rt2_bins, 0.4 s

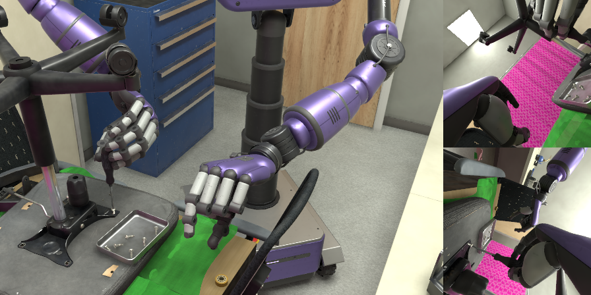R 533 -652 916, 71 -66 -26, 69 72 6, 26, tips 25 55 218, 37 106 219, 7 108 219, -21 102 213, -48 106 191. L 811 -475 846, 55 -51 -66, -27 64 -72, 45, tips 27 -33 218, 27 -131 220, 11 -76 130, -17 -70 116, -37 -68 104. Camera 1647 -705 1605, -81 26 -52, 29 96 2

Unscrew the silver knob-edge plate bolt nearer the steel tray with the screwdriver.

0 127 124 128 127 127 201 239 129 128 127 128 128 128 128 128 128 128 128 128 128 128 128 128 128 128 128 128 128 187 128 128 128 128 128 128 128 128 128 128 128 128 128 128 128
